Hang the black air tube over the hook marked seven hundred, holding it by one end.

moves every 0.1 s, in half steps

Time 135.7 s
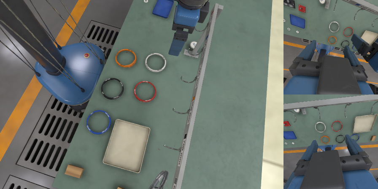C571 R530605327500600500479500402094e455571343 L530592363500600500479500402094e470554411

hold
R494504499500502500500
R486512498500508500492
R470530498500516500500
R453546496500524500491
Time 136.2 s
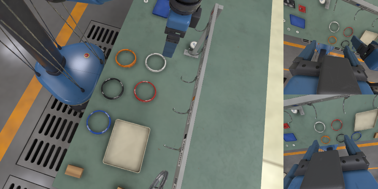C571 R525610326500600500471500404079e452575343 L530592363500600500479500402094e470554411

R435564492500534500500
R421578491500542500491 L497498500
R416584490500546500500
R414586491500546500491
R413588490500546500500
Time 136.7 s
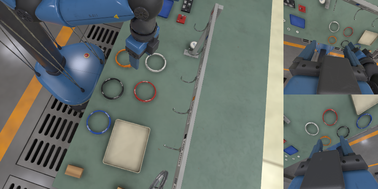C571 R503632324500600500435500424059e432594344 L530592362500600500479500402094e470554411

R414586491500546500492
R414586491500546500500
R413588490500546500491
R416588490500546500500
R416586490500546500494
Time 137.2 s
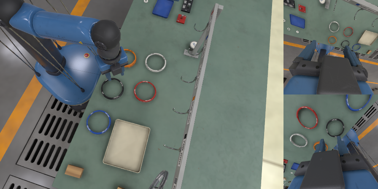C571 R480657321501600500408500461036e407606349 L530592363500600500479500402094e470554411

R423584492500544500500
R434584494500540500500
R452574494500532500500
R469562496500524500500
R486544498498516501500
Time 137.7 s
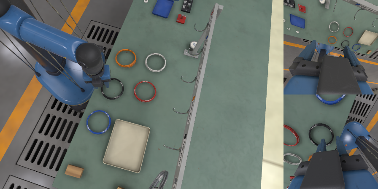C571 R465677319500600500400500491036e394609353 L530592363500600500479500402094e470554411

R496526501498508501497
R498512501500504500497
R500504500500502500497
R500500500500500500500
hold
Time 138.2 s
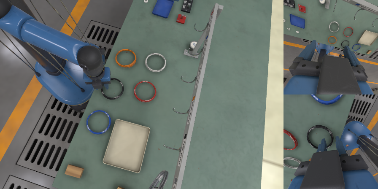C571 R466680319500600500400500494033e394609353 L530592363500600500479500402094e470554411

hold
hold
R496504501500500500497
R494510502500500500490
R494516502
R496520501500500500496
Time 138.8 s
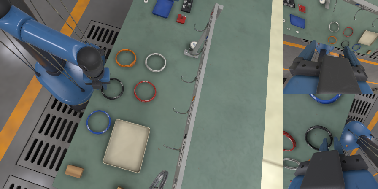C571 R465682319500600500400500494023e393609353 L530592363500600500479500402094e470554411

R497518500
R499512498
hold
R500502500
R500500500500500500481
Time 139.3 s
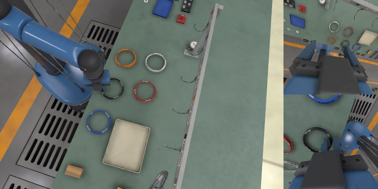C571 R464685319500600500400500494019e394609353 L530592363500600500479500402094e470554411

hold
hold
hold
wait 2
R501494502
R503486500
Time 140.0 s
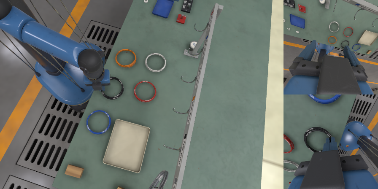C571 R465684319500600500400500494005e394609353 L530592363500600500479500402094e470554411

R504474502499500498500
R508462501500498497500
R510450500500492497500
R513436500498488497500
R515426503496480495500
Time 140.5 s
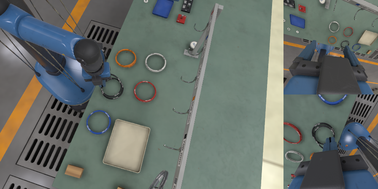C571 R467670319503600499401503487005e393609353 L530592363500600500479500402094e470554411

R517418502495470494500
R519414498494460492500
R520416497494450492500
R521420491489444493500
R522422483485440491500
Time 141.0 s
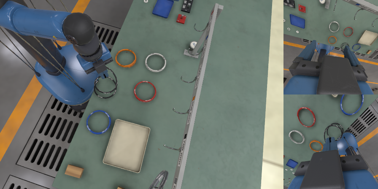C571 R473647318512599494417507444005e394609353 L530592363500600500479500402094e470554411

R524426476485438491500
R525432467484438492500
R526438459481438492500
R528440452478440492500
R529442449475440491500
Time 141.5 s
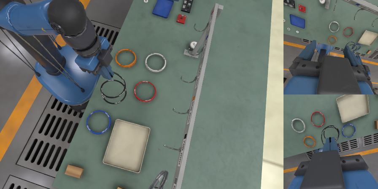C571 R480629307526596488463498407005e401607349 L530592363500600500479500402094e470554411

R530442448474440493500
R529442446472442494500
R529442446469442494500
R530444448468442495500
R529442446466444496500
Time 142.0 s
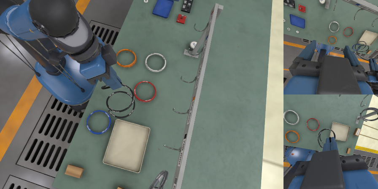C571 R489613293540590481517472406005e408604342 L530592363500600500479500402094e470554411

R529442446465444497500
R530444448463444499500
R530444448462446500500
R529442446460448501500
R527442448460452501500
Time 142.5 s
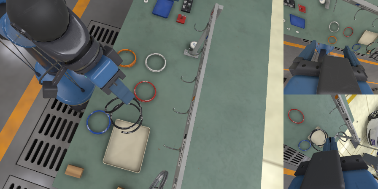C571 R497598278552581474558444442005e416599333 L530592363500600500479500402094e470554411

R530446451460454501500
R534454453463460501500
R536462456468466502500
R540472463476474501500
R542480466482482499500
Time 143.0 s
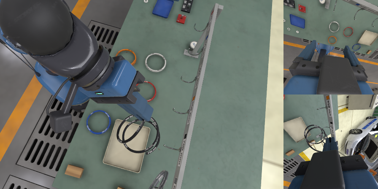C571 R508587266560574470572433482005e423593325 L530592362500600500479500402094e470554411

R542490472489490499500
R538496480494496499500
R532500485497498500500
R525502490
R516500495
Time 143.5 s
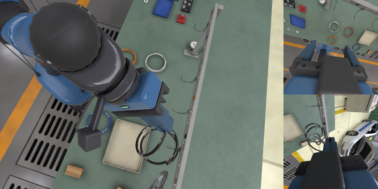C571 R517587261562572469573433488005e428588321 L530592362500600500479500402094e470554411

R509500495
hold
R500498500
hold
hold
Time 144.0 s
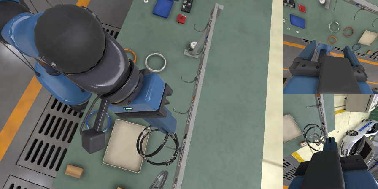C571 R518587260562572469573432487005e429587321 L530592363500600500479500402094e470554411

hold
hold
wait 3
R498504501
R500512500498500501500
R500524500
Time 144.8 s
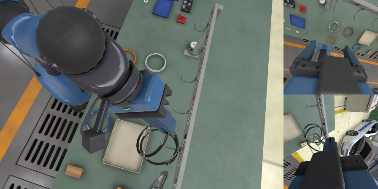C571 R518588260562572469573433488005e429588321 L530592363500600500479500402094e470554411

R500534500496500501500
R500546500496500501500
R501556502494500502500
R501560502493500501500
R501560502493500501500
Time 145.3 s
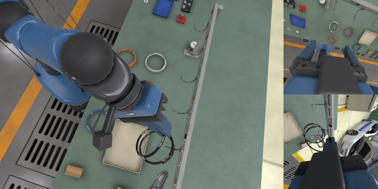C571 R518602260561572465574433491005e425592325 L530592363500600500479500402094e470554411

R507560502491500502500
R515556503490500503500
R522554503487500506500
R527552502484500505500
R528548503481500505500
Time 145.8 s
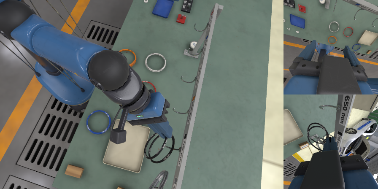C571 R523618261558569458576435499005e424594329 L530592363500600500479500402094e470554411

R524546501479500506500
R518544501479500506500
R511542501479500506500
R504536502481500505500
R500528503485500504500
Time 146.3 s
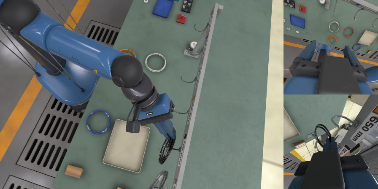C571 R528630261554563445580441511005e426594333 L530592363500600500479500402094e470554411

R498518501490500503500
R500510500494500502500
R500504500
hold
hold
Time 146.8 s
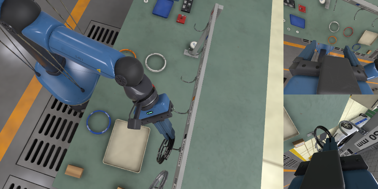C571 R528633261553561441581443514005e426595334 L530592363500600500479500402094e470554411

hold
hold
hold
R498500501500500500514
hold
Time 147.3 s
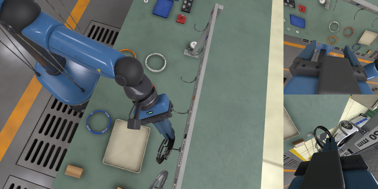C571 R528633261553561442581443514005e426595334 L530592363500600500479500402094e470554411

hold
hold
hold
hold
hold
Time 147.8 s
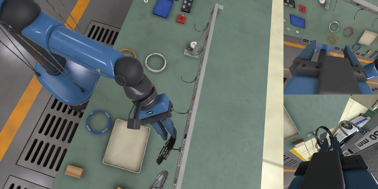C571 R528633261553561442581443514019e426595334 L530592363500600500479500402094e470554411

R497496502
R492490509
R481478521
R470464534500500500514
R462454543
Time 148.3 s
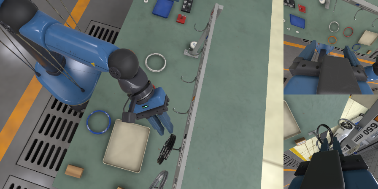C571 R524628265553561442581443514019e422598337 L530592362500600500479500402094e470554411

R457448549500500500532
R454446552
R456448550500502500531
R465458540
R477472526500500500500
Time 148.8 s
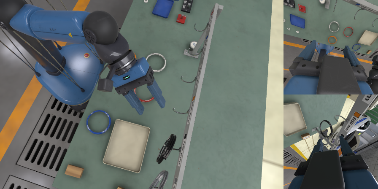C571 R512615278553561441581443513057e412604345 L530592363500600500479500402094e470554411

R487486513
hold
hold
hold
hold
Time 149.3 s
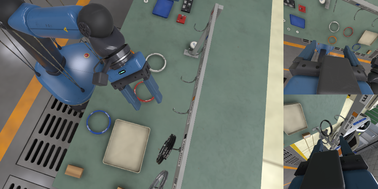C571 R510613280553561441581443513057e410604345 L530592362500600500479500402094e470554411

hold
hold
hold
hold
hold
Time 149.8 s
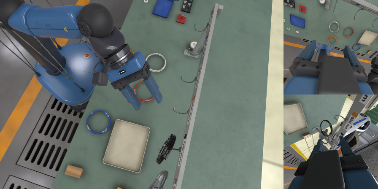C571 R510613280553561441581443513057e410604345 L530592363500600500479500402094e470554411

hold
hold
hold
hold
hold
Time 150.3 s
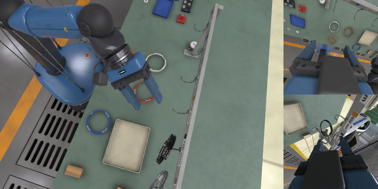C571 R510613280553561441581443513057e410604345 L530592363500600500479500402094e470554411

done
